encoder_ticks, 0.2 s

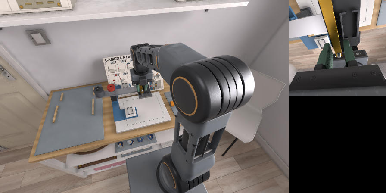R joints -7 6 109 1 65 8, 445 50 287, 0 1 -100, -3 -100 -1, 27. Torso joints 494. Base. Head -15 50. Camera 15 147 737, 62 -17 -77, -26 -97 0
1969,2115,3291,2058,2787,2143,27,494,0,0,2048,1878,2616

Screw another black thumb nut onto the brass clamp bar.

1980,2098,3275,2057,2820,2115,27,494,0,0,2048,1879,2616
